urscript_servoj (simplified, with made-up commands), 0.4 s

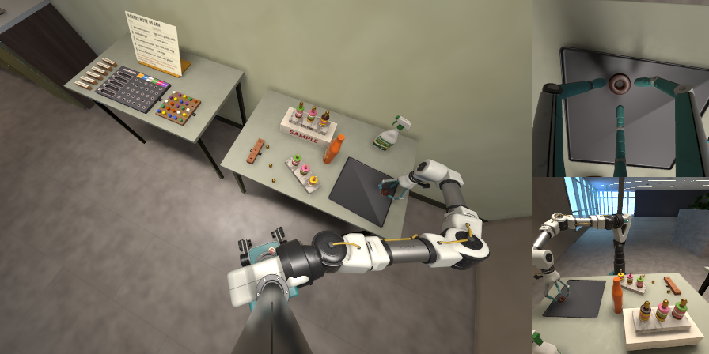R joints 76 111 -97 69 -73 69 25, 214 -790 45, 0 1 -100, -34 94 1, 57, tips 0 -35 199, 30 17 199, -30 17 200. Torso joints 265. Base. Camera 125 -30 1039, 35 -10 -93, -29 -96 -1
servoj([1.3316, 1.9345, -1.6907, 1.2093, -1.2802, 1.1997, 0.4327])
rq_move(172)
set_thumb([0.000, -0.035, 0.199])
set_index([0.030, 0.017, 0.199])
set_middle([-0.030, 0.017, 0.200])
set_torso([0.265])
set_base([0.000, 0.000, 0.0000])

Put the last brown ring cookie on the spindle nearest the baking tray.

servoj([1.3305, 1.9222, -1.7319, 1.1945, -1.2638, 1.1572, 0.4225])
set_thumb([0.000, -0.034, 0.199])
set_base([0.000, 0.000, -0.0004])
